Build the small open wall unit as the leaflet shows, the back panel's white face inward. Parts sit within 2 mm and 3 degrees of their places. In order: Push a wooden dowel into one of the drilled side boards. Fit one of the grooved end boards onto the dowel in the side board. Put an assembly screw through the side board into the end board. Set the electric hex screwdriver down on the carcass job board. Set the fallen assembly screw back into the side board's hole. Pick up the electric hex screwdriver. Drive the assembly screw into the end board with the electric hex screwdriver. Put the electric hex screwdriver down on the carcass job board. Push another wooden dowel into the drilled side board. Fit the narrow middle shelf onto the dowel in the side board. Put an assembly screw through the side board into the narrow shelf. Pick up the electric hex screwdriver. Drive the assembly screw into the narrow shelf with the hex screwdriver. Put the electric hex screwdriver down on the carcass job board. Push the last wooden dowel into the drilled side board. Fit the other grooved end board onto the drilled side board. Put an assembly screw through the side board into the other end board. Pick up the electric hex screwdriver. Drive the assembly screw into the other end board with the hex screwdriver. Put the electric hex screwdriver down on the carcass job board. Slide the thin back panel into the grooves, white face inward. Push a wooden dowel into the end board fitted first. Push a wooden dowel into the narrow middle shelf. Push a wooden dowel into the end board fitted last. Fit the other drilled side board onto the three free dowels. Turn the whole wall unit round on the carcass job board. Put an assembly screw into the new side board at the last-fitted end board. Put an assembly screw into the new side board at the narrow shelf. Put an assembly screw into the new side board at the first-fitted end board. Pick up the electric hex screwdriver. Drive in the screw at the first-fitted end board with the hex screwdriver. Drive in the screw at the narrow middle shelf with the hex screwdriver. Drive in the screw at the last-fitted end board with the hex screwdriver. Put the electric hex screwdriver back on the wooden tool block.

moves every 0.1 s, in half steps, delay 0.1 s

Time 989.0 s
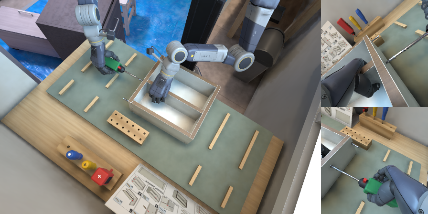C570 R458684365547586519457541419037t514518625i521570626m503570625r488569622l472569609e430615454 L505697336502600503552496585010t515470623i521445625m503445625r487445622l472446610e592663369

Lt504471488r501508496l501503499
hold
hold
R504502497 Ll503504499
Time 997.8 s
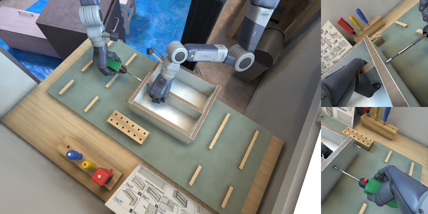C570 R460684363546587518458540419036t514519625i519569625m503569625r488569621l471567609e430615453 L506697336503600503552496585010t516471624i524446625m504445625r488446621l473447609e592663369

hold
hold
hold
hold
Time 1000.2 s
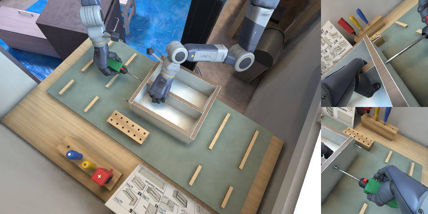C570 R461684363546587518457540419036t515519625i521569625m502569625r487569622l471567610e430614452 L506697336502600503552496586011t516471624i524446626m504445625r488446621l473447608e592663369

Lt507470487i496519490l502501499
R507502495
Rt510553474i500475492l501496499 L496510507504498497500t507470488i497518491
Li501515493r501508496l501500500
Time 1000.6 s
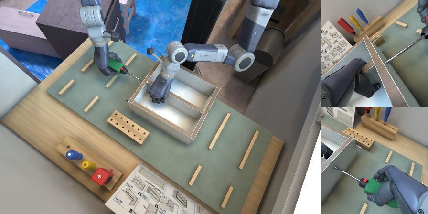C570 R461684363546587518457540419036t515519625i521569625m502569625r487569622l471567609e430614452 L506697336503600503552496586010t516471623i521446625m504445625r488446621l474446608e592663369

Li498517492
R509500496 Li495519491l499500500
Li499517493
Li503514495
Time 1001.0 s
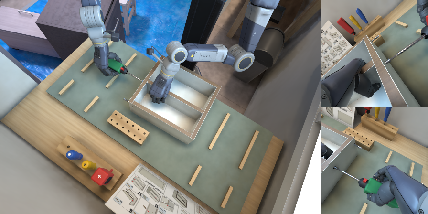C570 R461684363546587518457540419036t515518625i522569625m503569625r487569622l471567609e430614452 L506697336503600503552496586010t516471623i516446625m504445625r488446621l473446608e592663369

hold
hold
Li502516493m501507497l500501500
R509500496
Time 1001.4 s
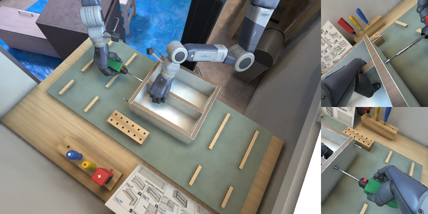C570 R461684363546587518457540419036t515518625i522569625m503569625r487569622l471567609e430614452 L506697336503600503552496586011t516470623i519445626m504445625r488446621l473446608e592663369

hold
Lt505470488i498517492m500506497
hold
hold
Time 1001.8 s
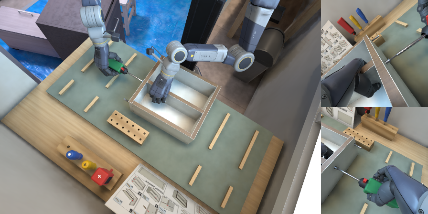C570 R461684363546587518457540419036t515518625i522569625m503569625r487569622l471567609e430614452 L506697336503600503552496586010t516470623i518446625m504445625r488446621l473446609e592663369

R509500496 Li502516493l499502500
hold
hold
hold
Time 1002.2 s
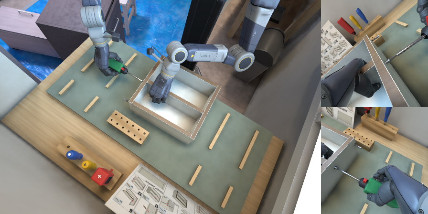C570 R461684363546587518457539419036t515518625i522569625m503569625r487569622l471567609e430614452 L506697336503600503552496586010t516471623i522446625m504445625r488446621l472446609e592663369

R510500494 Lt505470488i498517492l500503499
hold
hold
hold
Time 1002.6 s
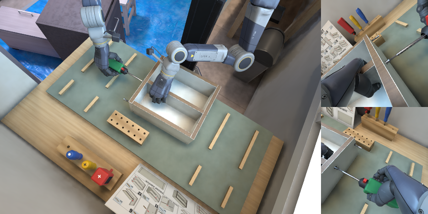C570 R461684363546587518457539419036t515518625i522569625m503569625r487569622l471567609e430614452 L506697336503600502551496586010t516471623i522446625m504445625r488446621l472447609e592663369

hold
Rl502497500
hold
R509500496
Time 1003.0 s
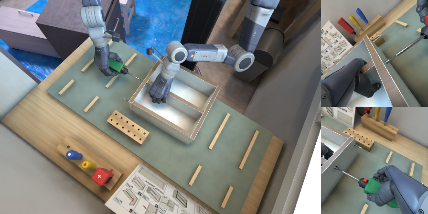C570 R461684363546587518457539419036t515518625i522569625m503569625r487569622l472567609e430614451 L506697336503600502551496586010t516471623i522446625m504445625r488446621l472447609e592663369

hold
R509500496
Lt504470488l501503499
R509500496
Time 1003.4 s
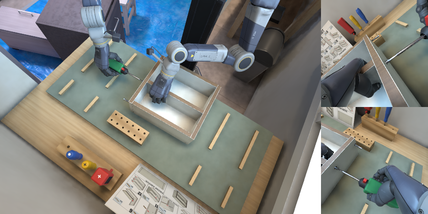C570 R462684363546587518457539419036t515518625i522569625m503569625r487569622l472567609e430614451 L506697336503600502551496586010t516471623i522446625m504445625r488446621l472447609e592663369

hold
R509500496
hold
R509500496
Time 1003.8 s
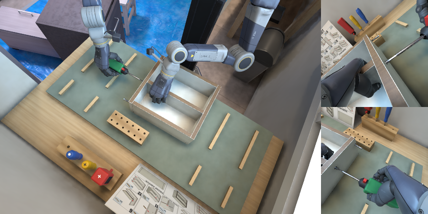C570 R462684362545587518457539419036t515518625i522569625m503569625r487569622l472567609e430614451 L506697336503600502551496586010t516471623i522446625m504445625r488446621l472447609e592663369

hold
R509500496
hold
R509500496
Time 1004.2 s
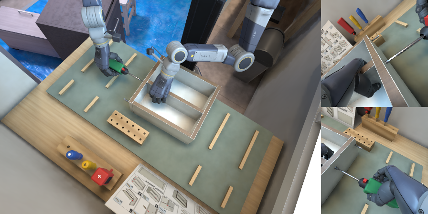C570 R462684362545587518457539419036t515518625i522569625m503569625r487569622l472567609e430614451 L506697336503600502551496586010t516471623i522446625m504445625r488446621l472447609e592663369

hold
R509500496
Lt503470488r501508495l502502499
R509500496
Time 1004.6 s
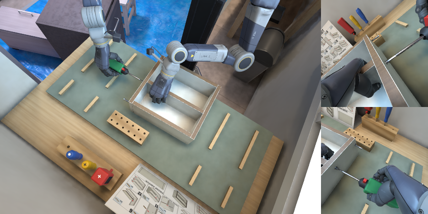C570 R462684362545587518457539419036t515518625i522569625m503569625r487569622l472567609e430614451 L506697336503600502551496586010t516471623i522446625m504445625r488446621l472447609e592663369

Rm502488497l500497499
hold
Lr501507496l501501500
hold
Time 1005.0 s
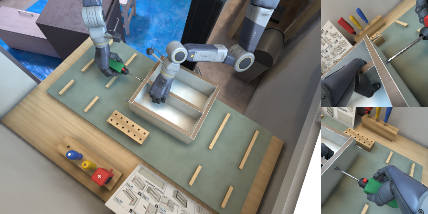C570 R462684362545587518457539419036t515518625i522569625m504569625r487569622l472567609e430614451 L506697336503600502551496586010t516471623i522446625m504445625r488446620l473446609e592663369

hold
hold
hold
hold
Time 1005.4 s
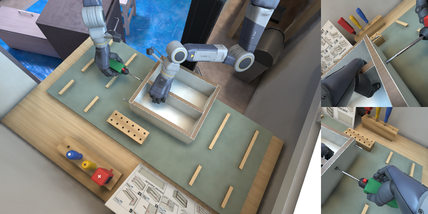C570 R462684362545587518457539419036t515518625i522569625m504569625r487569622l472567609e430614451 L506697336503600502551496586010t516471623i522446625m504445625r488446620l473446609e592663369

hold
hold
R509500496 Lm501507497r501506497l500502499
hold
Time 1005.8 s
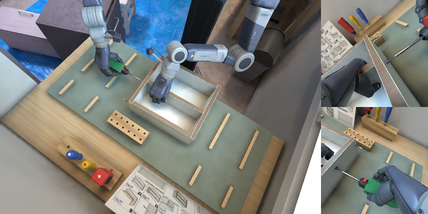C570 R462684362545587518457539419036t515518625i522569625m504569625r487569622l472567609e430614451 L506697336503600502551496586010t516471623i522446625m504445625r488446620l473446609e592663369

hold
hold
R509500496
hold
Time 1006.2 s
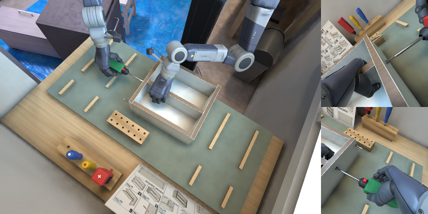C570 R462684362545587518457539419036t515518625i522569625m504569625r487569622l472567609e430614451 L506697336503600502551496586010t516471623i522446625m505445625r488445620l473446609e592663369

R511500497
hold
hold
R510500494
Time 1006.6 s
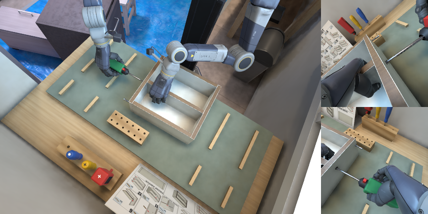C570 R462684362545587518457539419036t515518625i522569625m504569625r487569622l472567609e430614451 L506697336503600502551496586010t516471623i522446625m505445625r488445620l473446609e592663369

hold
hold
hold
hold
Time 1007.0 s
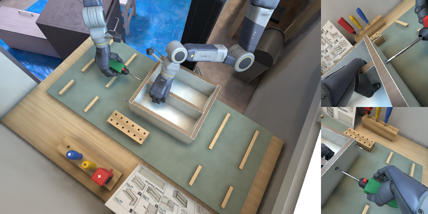C570 R462684362545587518457539419036t515518625i522569625m504569625r487569622l472567609e430614451 L506697336503600502551496586010t516471623i522446625m505445625r488445620l473446609e592663369

R512500495
hold
hold
Rt511553473i498475491r501493498l501497500
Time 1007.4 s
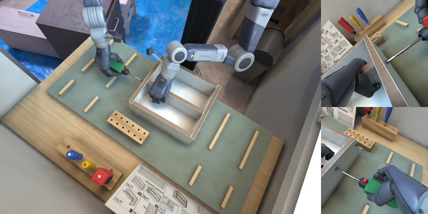C570 R462684362545587518457539419036t515518625i522569625m504569625r487569622l472567609e430614451 L506697336503600502551496586010t516471623i522446625m505445625r488445620l473446609e592663369

hold
R512500495
Li497518492r500505497
hold
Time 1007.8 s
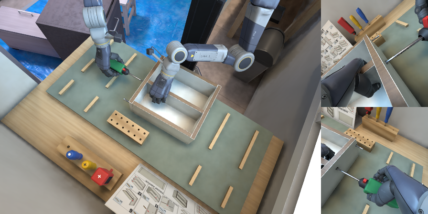C570 R463684362545587518457539419036t515518625i521569625m504569625r488569621l472567609e430614451 L506697336503600502551496586010t516471623i525446625m505445625r488445620l473446609e592663369

Li495519491
R512502495 Li491521489r500504498
hold
R512500495 Lt505470488i497519491l502502499
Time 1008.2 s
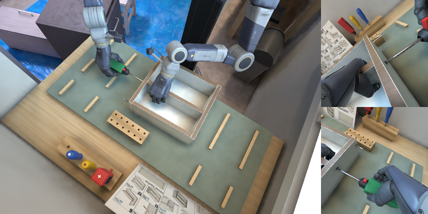C570 R463684362545587518457539419036t515518625i521569625m504569625r488569621l472567609e430615450 L506697336503600503551496586010t514471623i521446625m505445625r487445620l472446609e592663369

Ri499476492r501494499 Lt506470488i499518492l503502499
hold
R510500494
R510500494 Li503515494m500507496l502501500
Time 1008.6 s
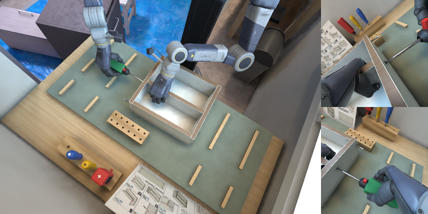C570 R463684362545587518457539418036t515518625i520569625m504569625r488569621l472567609e430615450 L506697336503600503552496586010t514471623i516446625m505445625r487445620l472446608e592663369

hold
hold
Li502517493l501501499
R512500495
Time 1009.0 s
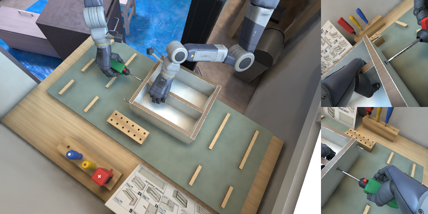C570 R463684361545587518457539418036t515518625i520569625m504569625r488569621l472567609e430615450 L506697336503600503551496586010t515470623i519445626m504445625r487445620l473446609e592663369

hold
Li498518491r501504499
hold
hold
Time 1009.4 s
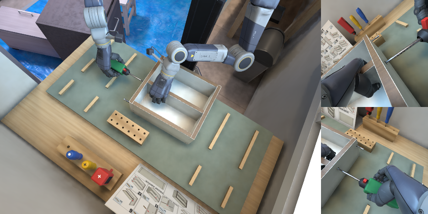C570 R463684361545588518457539418036t515518625i520569625m504569625r488569621l472567609e430615450 L506697336503600503551496586010t516471623i524446625m504445625r488445620l473446608e592663369

R510500494
Li495519491
R512500495
hold
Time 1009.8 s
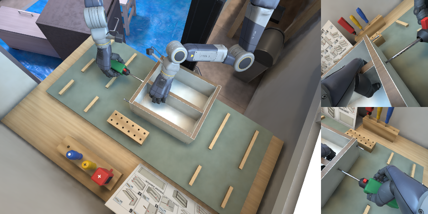C570 R464683361545588518457538418036t515518625i520569625m504569625r488569621l472567609e430615450 L506697336503600503551496586010t515471623i523446625m504445625r488445620l473446608e592663369

hold
hold
hold
hold
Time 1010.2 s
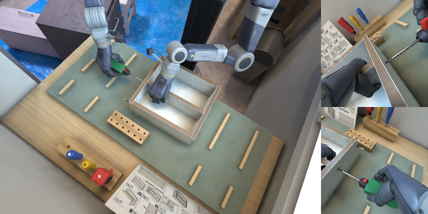C570 R464683361545588517457538418036t515518625i520569625m504569625r488569621l472567609e430615450 L506697336503600503551496586010t515470623i522445625m504445625r488445620l473446608e592663369

hold
R512502495
hold
Lt506470487
R512500495
hold
Ll501500500
R512500495
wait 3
R514500494t513554473m500488497r500494499
hold
hold
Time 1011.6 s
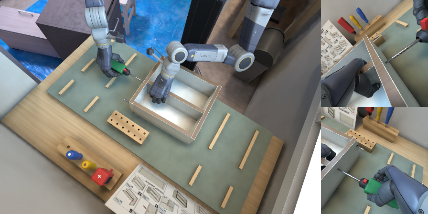C570 R464684361544588517457538418036t514518625i519569625m503569625r488569622l471567609e430615450 L506697336503600503551496586010t515470623i522445625m504445625r488445620l473445609e592663369

R509500496503500495500 L494510508
R508500497496500498500 L495508506
R504500500493502501500 L495506504503500499500t507470487m500508496l499500500
R502498501492502503500e499496502 L495506502501498498500
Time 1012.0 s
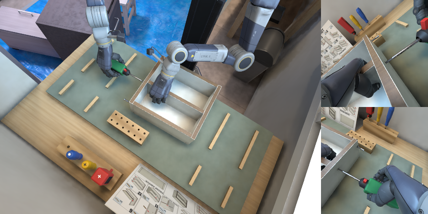C570 R464683361542590513456533416036t515518625i519569625m503569625r487569622l471567609e430615453 L506697336503600503551496586010t515470623i522445625m504445625r488445620l473445609e592663369

R500498500494502503500 L496504500
R498500499495502502500 Ll501501500
R496502498497502501500
R493502501 L497504501
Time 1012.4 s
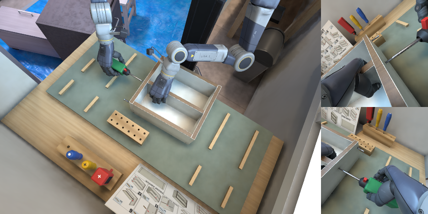C570 R464683362539592507456525414036t517520625i520570626m503570626r487569622l472567609e430615456 L506697336503600502551496586010t516470623i522445625m504445625r488445620l472445609e592663369

R486500504
R478500507
R468502513t508552473i500473491m501487495r500493498e497488501
R460502515e496486503
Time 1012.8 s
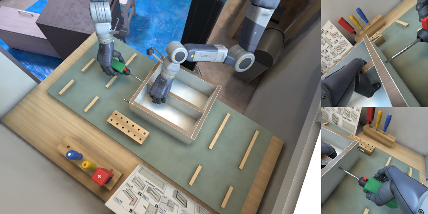C570 R463683362539592507457525413035t519520625i520570626m504570626r488569622l473566609e430615458 L506697336503600502551496586010t517470623i522445626m504445625r488445620l473446609e592663369

R472500510t504550474i500471490m500486495l500497500e497492496
Rt498547476i501466488l500498500e497496492
hold
Rt495546477m502485495r501496499l500501500
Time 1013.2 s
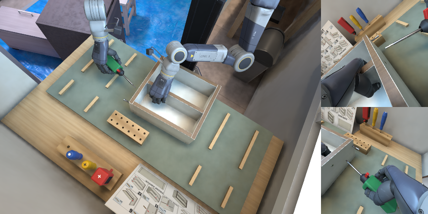C570 R458683364539592507455526415033t527525623i518574626m502570626r487566621l473563609e430614460 L506697336503600503551496586010t516470623i522445626m504445625r488445620l473446609e592663369

Rt494544479i502470490m502486495
Rt492540483i502472492m502487495r501497499
Rt492537485i501474493m501488495
Rt492535487i500476494l500499500 Lt505470487i497521490l501501500
